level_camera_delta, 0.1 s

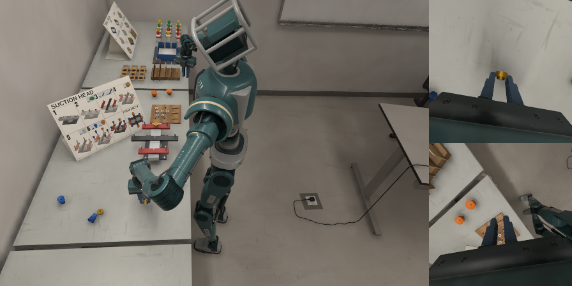R -104 926 1438, -1 100 0, 94 1 -34, 14. L -229 1084 670, 2 100 -7, -99 1 -12, 23. Base. Camera 1970, 5 72 69, 100 -7 0

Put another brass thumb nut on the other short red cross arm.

R500500500 L490501496467488495490 B500500500
